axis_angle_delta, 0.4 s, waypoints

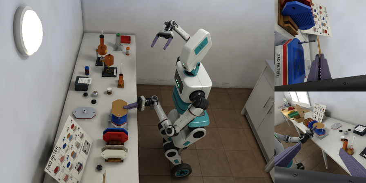R 228 -407 390, 55 67 -50, 62 -73 -28, 128. L 563 66 139, 96 28 0, 0 0 100, 3. Base. Camera 755 1380 1553, -15 -72 -68, -99 14 7

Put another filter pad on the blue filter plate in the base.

left position: -0.1 -0.1 -1.1; rotation: 0.99 0.12 0.02 0.1; gripper: 0.0
base: 0.0 0.0 0.0
